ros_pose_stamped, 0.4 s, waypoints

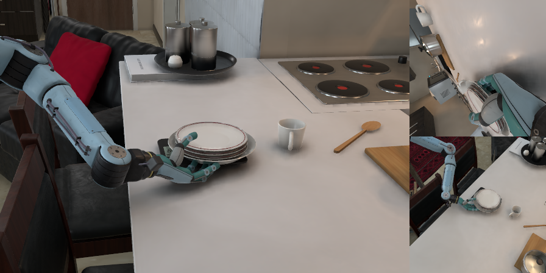R 715 -552 82, 93 -9 35, 27 -47 -84, 75, tips 9 13 124, 20 103 125, 1 104 126, -16 100 121, -30 79 108. Camera -237 -1183 628, 76 50 -41, 56 -83 3
pose: {position: {x: 0.7148, y: -0.5523, z: 0.0820}, orientation: {x: -0.469, y: 0.325, z: -0.717, w: 0.400}}
gripper: {position: 0.0752}
thumb: {thumb_x: 0.0091, thumb_y: 0.0131, thumb_z: 0.1244}
index: {index_x: 0.0205, index_y: 0.1031, index_z: 0.1248}
middle: {middle_x: 0.0006, middle_y: 0.1036, middle_z: 0.1265}
ring: {ring_x: -0.0162, ring_y: 0.0998, ring_z: 0.1212}
little: {little_x: -0.0300, little_y: 0.0787, little_z: 0.1083}

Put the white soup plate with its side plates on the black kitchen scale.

pose: {position: {x: 0.6936, y: -0.5619, z: 0.0812}, orientation: {x: -0.467, y: 0.329, z: -0.720, w: 0.394}}
gripper: {position: 0.0729}
thumb: {thumb_x: 0.0091, thumb_y: 0.0131, thumb_z: 0.1243}
index: {index_x: 0.0204, index_y: 0.1031, index_z: 0.1248}
middle: {middle_x: -0.0004, middle_y: 0.0985, middle_z: 0.1274}
ring: {ring_x: -0.0157, ring_y: 0.0988, ring_z: 0.1208}
little: {little_x: -0.0301, little_y: 0.0760, little_z: 0.1083}
